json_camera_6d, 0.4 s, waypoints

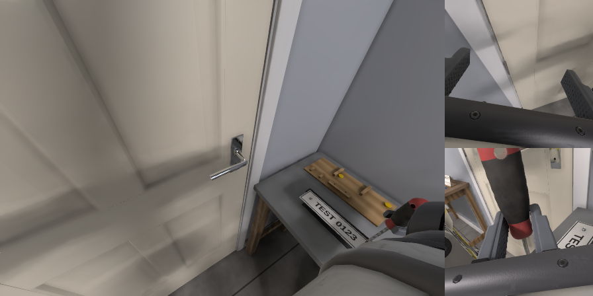R 387 167 366, -97 -11 21, 23 -64 73, 27. L -480 105 -60, -23 -13 96, 96 16 25, 110. Base. Head -26 41. Camera 1366, 0 -75 -66
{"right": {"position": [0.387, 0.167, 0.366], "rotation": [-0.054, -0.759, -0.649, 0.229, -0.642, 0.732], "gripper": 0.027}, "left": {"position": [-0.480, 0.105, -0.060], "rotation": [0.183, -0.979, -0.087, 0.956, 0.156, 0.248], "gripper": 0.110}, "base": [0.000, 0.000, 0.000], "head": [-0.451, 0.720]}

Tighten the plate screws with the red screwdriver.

{"right": {"position": [0.389, 0.169, 0.365], "rotation": [-0.057, -0.759, -0.649, 0.219, -0.643, 0.734], "gripper": 0.000}, "left": {"position": [-0.481, 0.106, -0.061], "rotation": [0.183, -0.979, -0.086, 0.956, 0.156, 0.249], "gripper": 0.110}, "base": [0.000, 0.000, 0.000], "head": [-0.449, 0.719]}
